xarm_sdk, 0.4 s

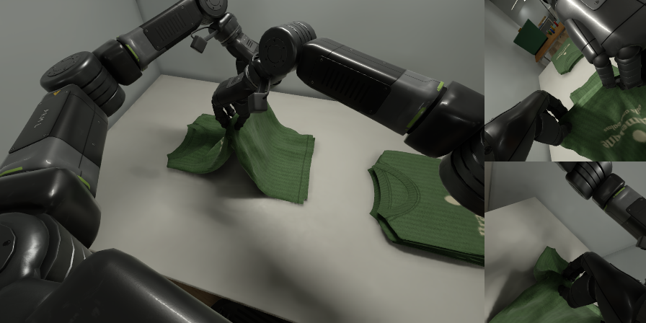R 425 256 192, 12 2 -99, -16 99 0, 3, tips 15 39 123, 22 57 125, 4 56 125, -13 52 122, -28 52 110. L 581 283 190, 14 3 -99, -16 99 1, 2, tips 16 -42 122, 21 -60 125, 4 -58 125, -13 -55 121, -28 -57 109. Base. Head 29 49. Camera 90 41 556, 53 31 -79, 48 -88 -3
right.set_servo_cartesian([424.8, 256.0, 191.6, -179.9, 6.8, -170.6])
right.set_gripper_position(22)
right.move_thumb(15.4, 39.1, 122.9)
right.move_index(21.6, 57.1, 125.3)
right.move_middle(3.6, 56.2, 125.4)
right.move_ring(-13.3, 52.1, 122.0)
right.move_little(-28.0, 52.1, 109.7)
left.set_servo_cartesian([580.6, 282.5, 189.5, 179.5, 8.4, -171.1])
left.set_gripper_position(20)
left.move_thumb(15.6, -41.7, 122.1)
left.move_index(20.5, -59.7, 124.7)
left.move_middle(3.9, -58.2, 124.7)
left.move_ring(-12.9, -55.0, 121.4)
left.move_little(-28.0, -56.6, 109.4)
base.move(0.0, 0.0, 0.0)
head.move(28.5, 48.8)

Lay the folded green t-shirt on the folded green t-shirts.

right.set_servo_cartesian([421.9, 254.4, 234.0, -179.9, 6.8, -170.6])
right.set_gripper_position(2)
right.move_thumb(18.1, 59.7, 114.1)
right.move_index(20.3, 43.8, 119.8)
right.move_middle(4.4, 48.5, 121.7)
right.move_ring(-12.8, 50.9, 121.4)
right.move_little(-27.9, 52.4, 109.7)
left.set_servo_cartesian([577.5, 280.6, 232.8, 179.5, 8.4, -170.6])
left.set_gripper_position(0)
left.move_thumb(17.7, -59.6, 114.1)
left.move_index(20.1, -48.3, 120.9)
left.move_middle(4.4, -52.5, 122.2)
left.move_ring(-12.8, -54.4, 121.1)
left.move_little(-27.9, -56.9, 109.4)
